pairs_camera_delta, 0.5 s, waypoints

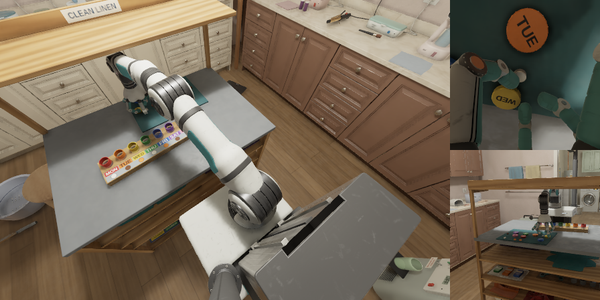R -431 -218 890, -2 52 86, -8 85 -52, 33, tips 0 -25 132, 113 -36 129, 15 19 132, -14 20 133, -112 -36 129. Base. Camera 676, 0 -52 -85

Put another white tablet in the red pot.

position x=+5 y=-7 z=+8 rotation rx=+0.0 ry=-5.7 rz=-11.0 grip=-1 thumb thumb_x=+0 thumb_y=+0 thumb_z=+0 index index_x=-1 index_y=+0 index_z=+0 middle middle_x=+0 middle_y=+0 middle_z=+0 ring ring_x=+0 ring_y=+0 ring_z=+0 little little_x=+0 little_y=+0 little_z=+0
